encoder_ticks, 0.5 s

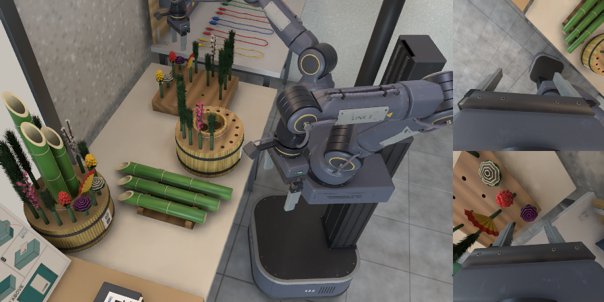R joints 39 53 23 43 -35 78 -54, 560 -540 189, 3 2 -100, 53 -85 -1, 66. L joints -23 -15 -31 95 -28 93 5, 296 402 433, 3 1 -100, 26 -97 0, 110. Torso joints 526. Base. Camera 465 936 1142, -6 -67 -74, -100 5 3
2497,2646,2312,2537,1650,2937,1435,66,1782,1879,1692,3129,1732,3101,2101,110,526,0,0,2048

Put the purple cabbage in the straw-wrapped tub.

2505,2673,2299,2553,1647,2890,1459,66,1782,1879,1692,3129,1732,3101,2101,110,526,0,0,2048
